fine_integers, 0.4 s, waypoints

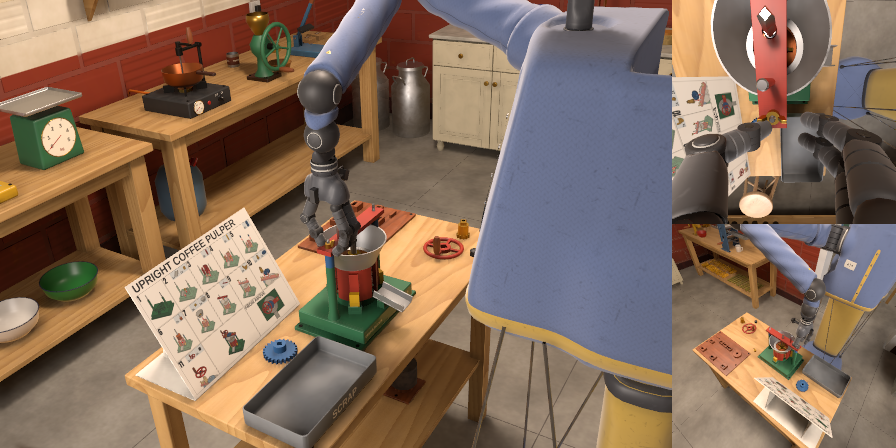R 583 -79 268, 0 0 -100, -99 12 0, 36, tips 0 -28 176, 15 31 178, -15 31 178. Base. Camera -176 1094 1057, 47 -75 -47, -86 -50 -6
58263,-7941,26755,-20773,23542,-17,3590,0,-2772,17552,1517,3074,17808,-1517,3062,17816,0,0,0

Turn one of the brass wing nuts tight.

57986,-9274,26685,-18742,25147,-95,4442,0,-3653,17728,1517,3082,17802,-1517,3069,17810,13,-13,-8
